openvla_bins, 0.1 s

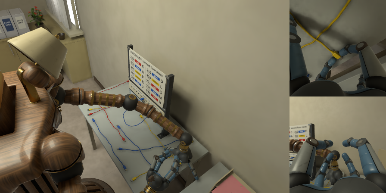R 140 313 1033, 58 -77 26, 73 64 26, 50, tips 0 -35 178, 35 0 179, 0 35 179, -35 0 179. L 245 473 1399, -2 76 65, 76 -41 50, 20, tips 0 20 163, 146 0 158, 0 -20 162, -146 0 158. Base. Camera 2049, 2 -76 -65

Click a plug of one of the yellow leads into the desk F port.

128 128 128 128 128 128 65 128 128 128 128 128 128 128 128 128 128 128 128 128 129 128 128 128 128 16 128 126 128 128 128 128 128 130 128 128 128 128 128 128 128
